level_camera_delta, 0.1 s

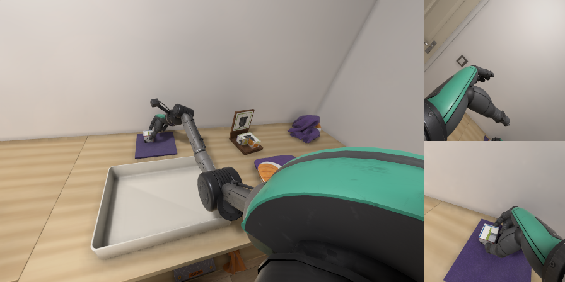R -228 442 618, -54 82 -19, -35 -1 93, 25, tips 15 19 125, 15 75 125, 6 43 74, -10 40 66, -21 39 60. L -505 -50 78, 44 -3 90, 89 19 -43, 96, tips 15 12 123, 21 -106 124, 4 -106 125, -13 -107 122, -28 -104 102. Base. Head -48 31. Camera 1287, 7 59 80, 99 -11 0

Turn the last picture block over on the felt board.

R500504500500500500495t500503500i500498500m500500499r500500499l500500500 L500500500 B500500500
